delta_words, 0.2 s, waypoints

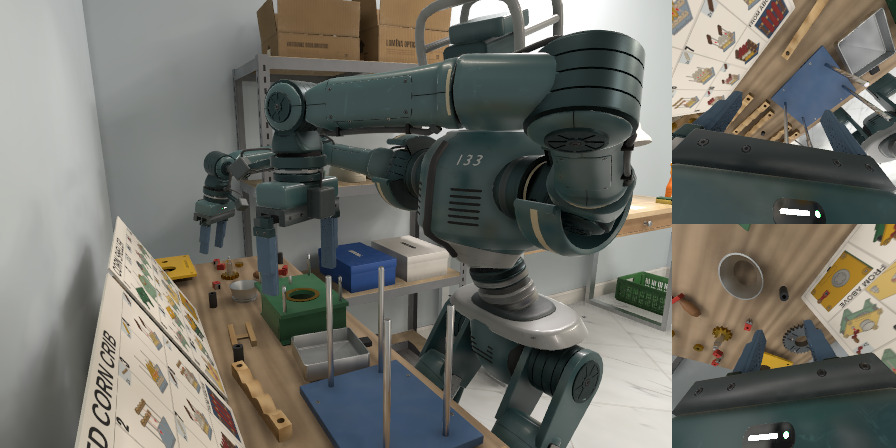R -322 289 1061, -19 98 5, -32 -1 -95, 54. L -48 184 540, 0 100 1, 57 0 82, 110. Base. Camera 455, 0 22 98, 100 2 0

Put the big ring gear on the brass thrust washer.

R left 45 down 14 away 20 tipaway 1 tipleft 3 L right 0 B500500500
